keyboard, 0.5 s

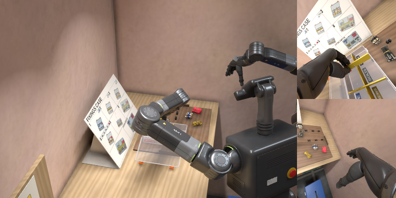R 431 946 1622, 0 100 0, -44 0 90, 96, tips 15 -12 123, 21 106 124, 4 106 125, -13 107 122, -28 104 102. L 36 1134 1475, -3 100 -2, 98 3 -21, 0, tips 14 -39 124, 24 -52 125, 6 -53 125, -10 -43 56, -22 -42 51. Camera 1221, -1 55 84, 100 1 0

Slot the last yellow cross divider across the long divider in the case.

L> a1 f28
